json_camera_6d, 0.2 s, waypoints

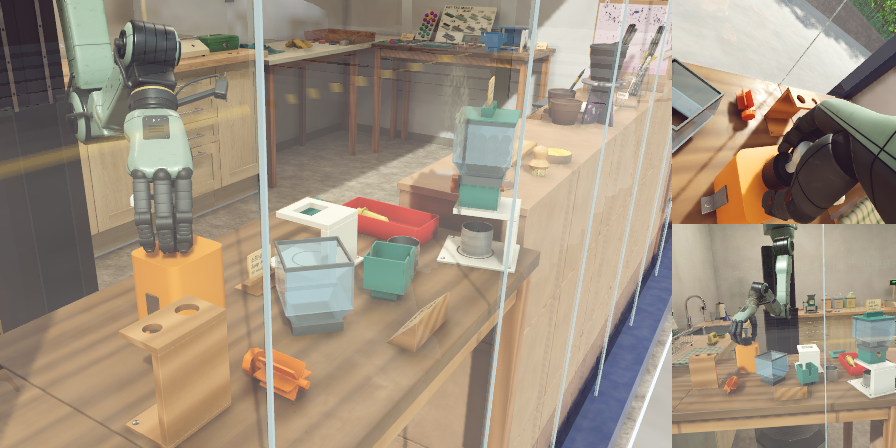R -219 9 899, -2 93 37, 24 36 -90, 52, tips 20 21 148, 27 91 150, 6 92 150, -17 92 146. Camera 490, 1 -93 -37
{"arm": {"position": [-0.219, 0.009, 0.899], "rotation": [0.971, -0.069, 0.227, 0.237, 0.363, -0.901], "gripper": 0.052, "thumb": [0.020, 0.021, 0.148], "index": [0.027, 0.091, 0.150], "middle": [0.006, 0.092, 0.150], "ring": [-0.017, 0.092, 0.146]}}

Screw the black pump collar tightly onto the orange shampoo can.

{"arm": {"position": [-0.219, 0.009, 0.900], "rotation": [0.855, -0.182, 0.485, 0.518, 0.324, -0.791], "gripper": 0.052, "thumb": [0.020, 0.020, 0.148], "index": [0.027, 0.091, 0.150], "middle": [0.006, 0.091, 0.150], "ring": [-0.017, 0.092, 0.146]}}
